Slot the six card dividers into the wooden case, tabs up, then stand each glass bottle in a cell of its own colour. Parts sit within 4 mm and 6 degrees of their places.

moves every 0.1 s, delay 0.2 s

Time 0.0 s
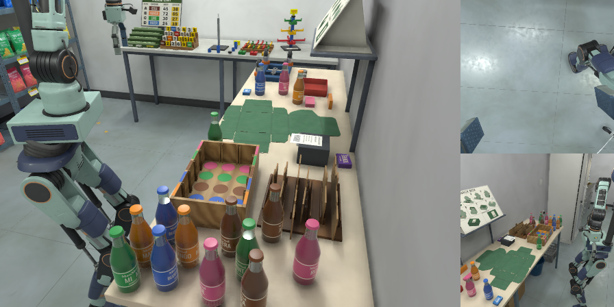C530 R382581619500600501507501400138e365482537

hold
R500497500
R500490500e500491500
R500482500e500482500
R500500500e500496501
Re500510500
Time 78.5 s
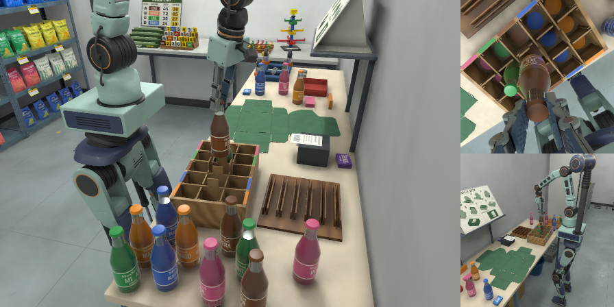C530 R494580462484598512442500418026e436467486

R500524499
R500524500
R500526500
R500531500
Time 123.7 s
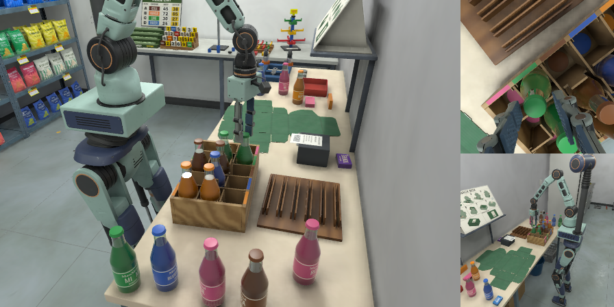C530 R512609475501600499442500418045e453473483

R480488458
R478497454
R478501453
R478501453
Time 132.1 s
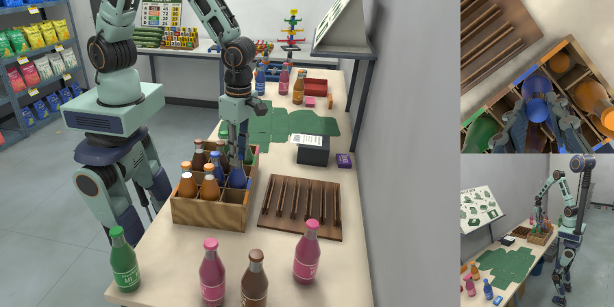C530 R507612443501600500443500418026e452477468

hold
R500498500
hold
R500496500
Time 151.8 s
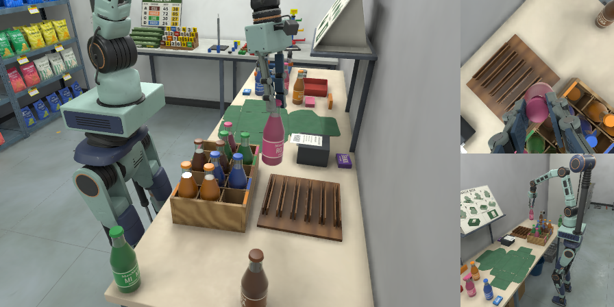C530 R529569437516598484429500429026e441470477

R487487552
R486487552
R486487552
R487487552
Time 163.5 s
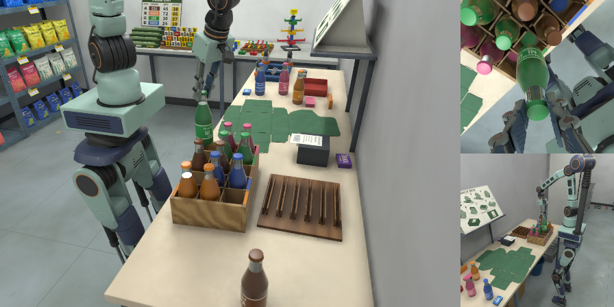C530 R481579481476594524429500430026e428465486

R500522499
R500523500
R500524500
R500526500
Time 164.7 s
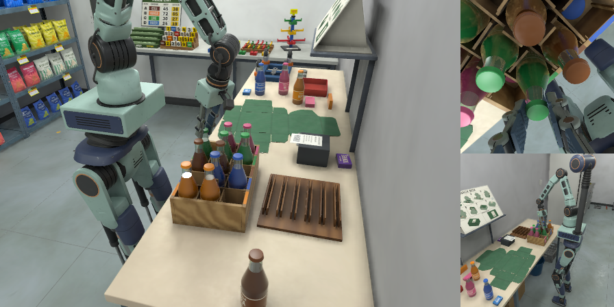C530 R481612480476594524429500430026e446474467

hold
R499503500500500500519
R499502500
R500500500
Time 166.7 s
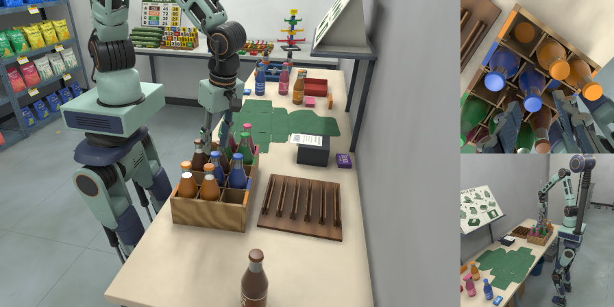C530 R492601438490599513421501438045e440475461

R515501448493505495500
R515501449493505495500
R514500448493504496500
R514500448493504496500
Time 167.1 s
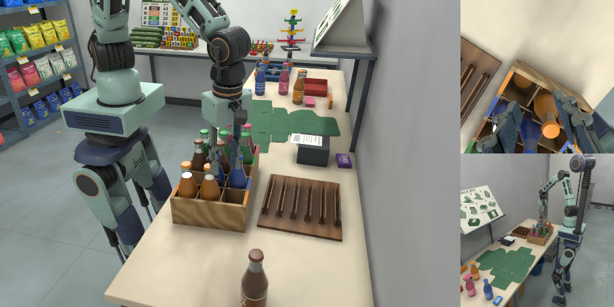C530 R498601415497600505417500444045e442479453

R514501448493504496500
R514501448493505496500
R515501448493505496500
R515500449492504496500e507520482
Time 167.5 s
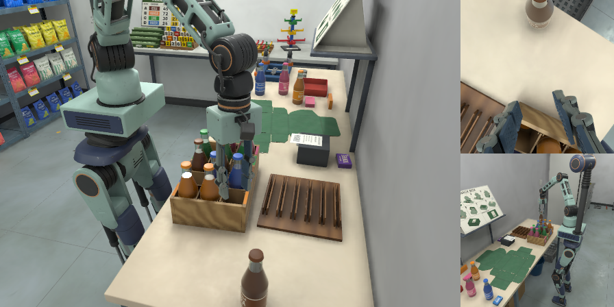C530 R504601392503600495414500449045e446486445

R514500450492504496500
R512500456494504496500
R510501464495503497500
R507504477
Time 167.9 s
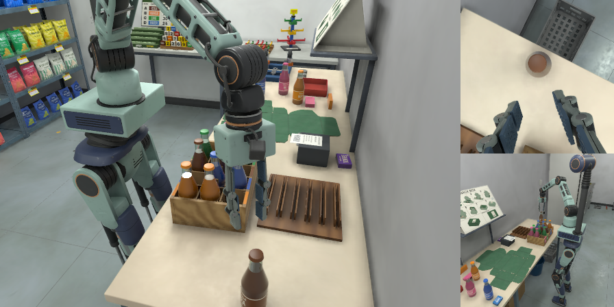C530 R510601369507599485411500455045e449495437

R504507489
R502505496
hold
hold
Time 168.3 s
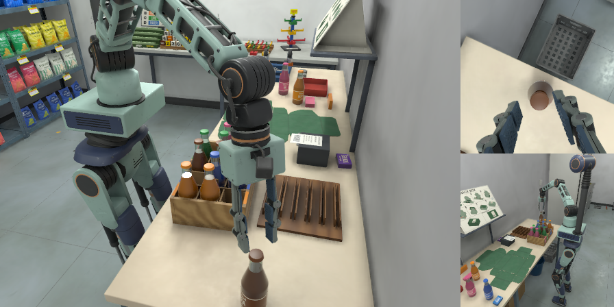C530 R513603358509598481409500458045e452502432

hold
R499509500
R499518500
R499522501
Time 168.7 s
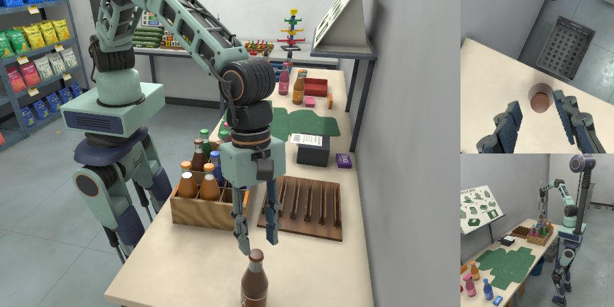C530 R513603358509598481409500458045e452502432

R500520501
R500516501
R500511500500500500468
R500505500
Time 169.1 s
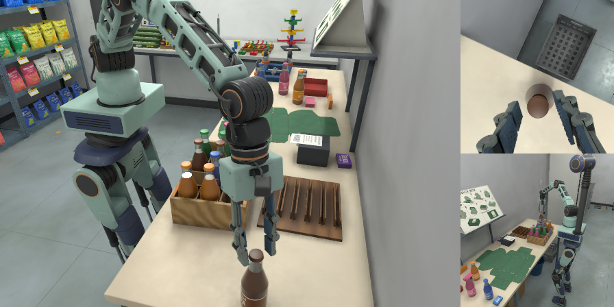C530 R513611358509598481409500458045e454505430

R500502500
hold
hold
hold
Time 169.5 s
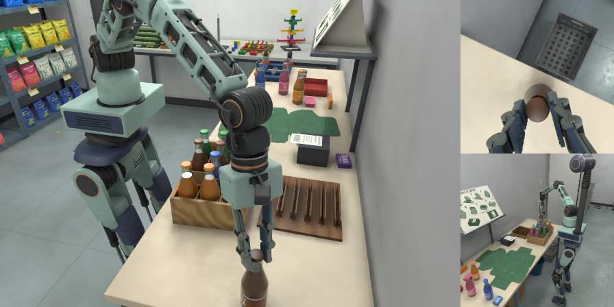C530 R513615358509598481409500458029e454507430

hold
R500487500
R500473500
R501455500
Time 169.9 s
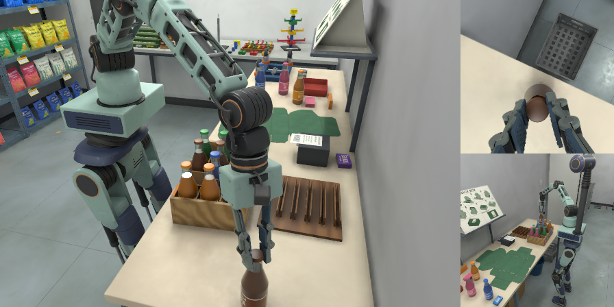C530 R512615358509598481409500458026e454507430

R500446501
R500444505
R500448513
R499460529e487470523
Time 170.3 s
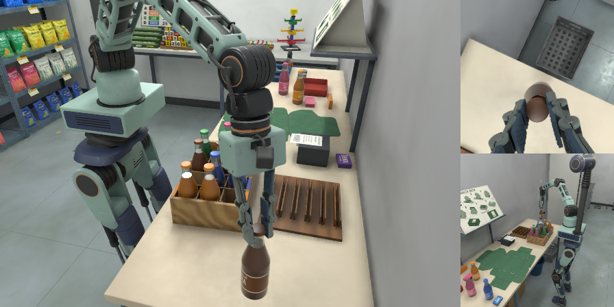C530 R513595358509598481409500458026e452500434

R498472543
R497480550
R498483553
R498485553
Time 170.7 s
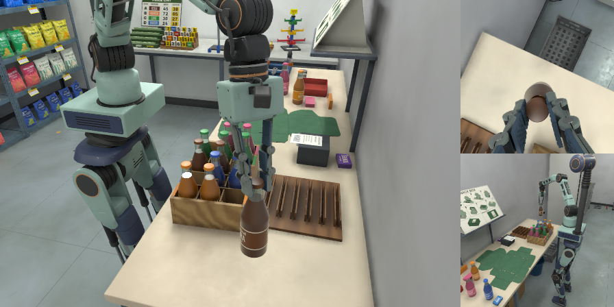C530 R512580373509598480409500458026e447487444

R498485553
R497485553
R497485553
R498485552
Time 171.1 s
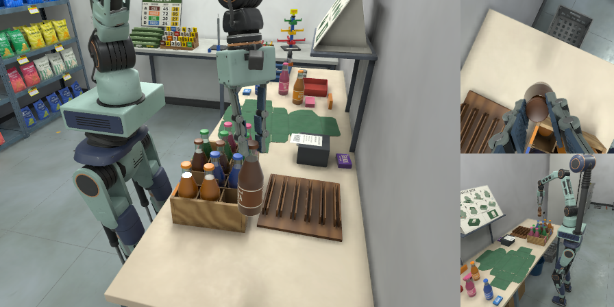C530 R511573396509598480409500458026e441476460

R498485552
R498485553
R498485553
R498485553
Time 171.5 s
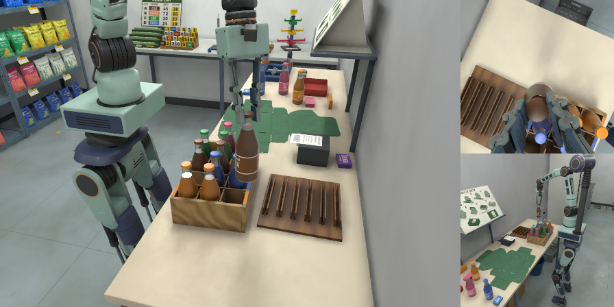C530 R510567419509598480409500458026e435468474

R498485553
R497487553
R498491551
R499510541
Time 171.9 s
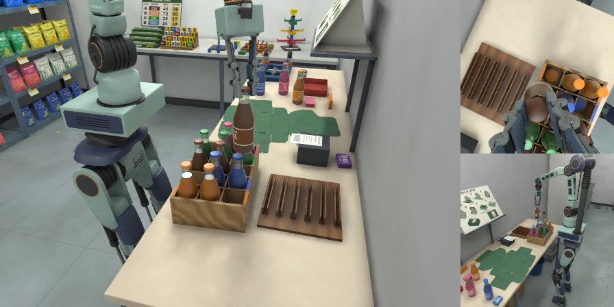C530 R510561443509598481409500458026e427465487

R500531528
R500540514
R500536505
R499525500
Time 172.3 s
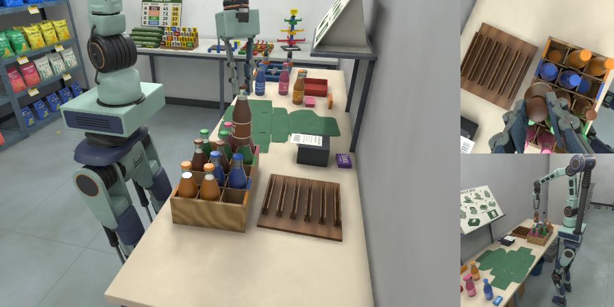C530 R509569459509598480409500458026e424464492

R499515499
R499506500
hold
hold
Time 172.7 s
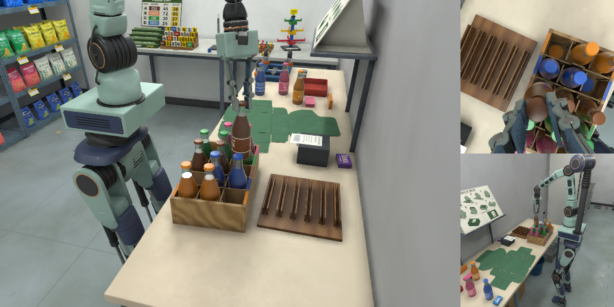C530 R509579459509598481409500458026e429465488

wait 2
R500508500
R501518500
R501524500
R500524500500500500500e512504488
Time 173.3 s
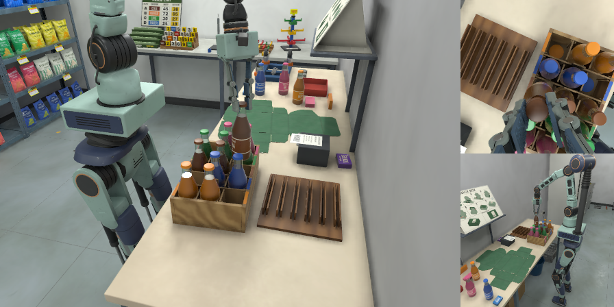C530 R509580459509598481409500458026e430465488

R499524500
R499526500
R500531500
R500535500
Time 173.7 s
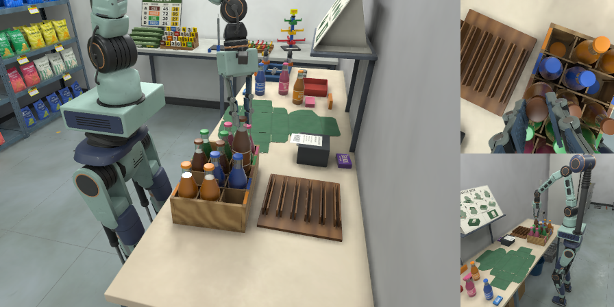C530 R509592459509598481409500458026e436467483

R500533500
R500526501
R499518501
R499511500
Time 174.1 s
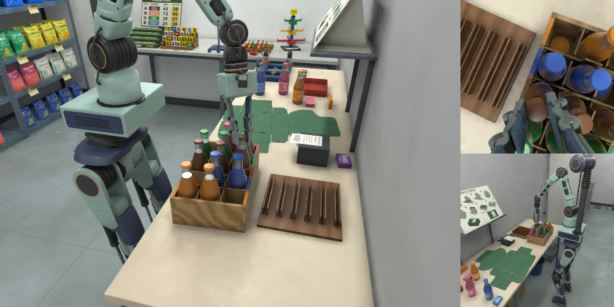C530 R510607459509598481409500458026e446471478

R499504500
hold
hold
R500502500500500500519
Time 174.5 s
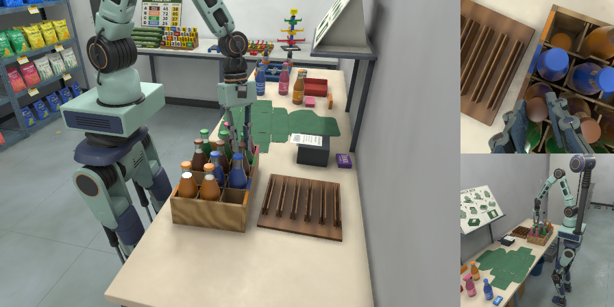C530 R509612459509598481409500458026e450473477

R500501500
hold
R500498500
R500497500
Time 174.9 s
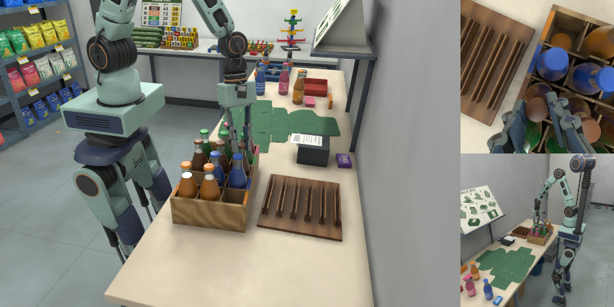C530 R509612459509598480409500458032e451473477

R500496500
R500489500
R500480500
R500471500
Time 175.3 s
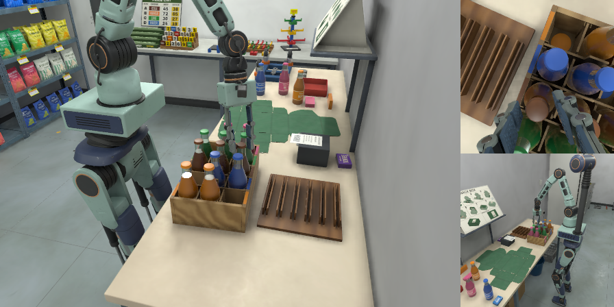C530 R509611459509598481409500458045e450473477

R500465500
R499467500
R500473500
R501482500
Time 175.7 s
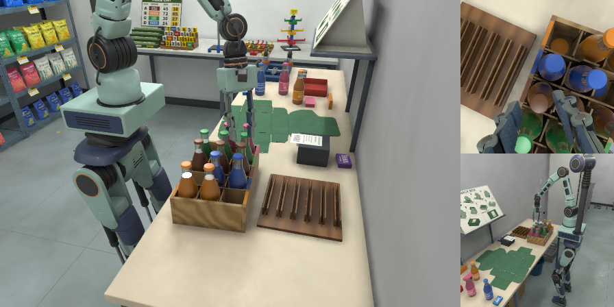C530 R509599459510598480409501458045e441469481

R500489500
hold
hold
hold
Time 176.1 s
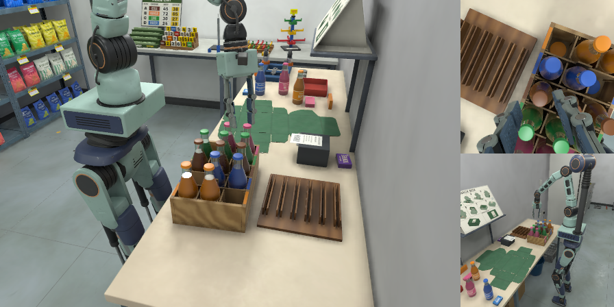C530 R509590459510598481409500458045e435467484

hold
hold
B500502501
B501505503
B502508505
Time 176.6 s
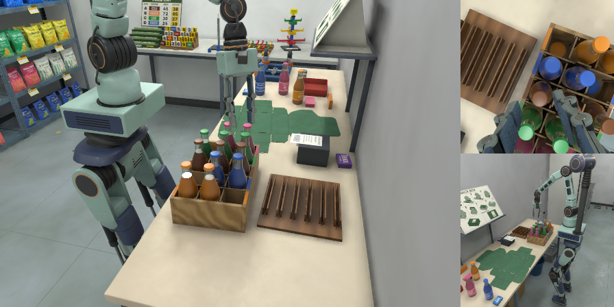C530 R509590459509598481409500458045e435467484

B502512506
B502515508
B503518510
B504521512
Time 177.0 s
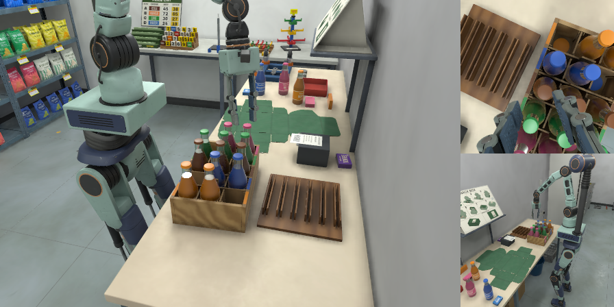C530 R511590463510598481410500456045e437467488

B504524513
B504527514
B505529515
B505531517
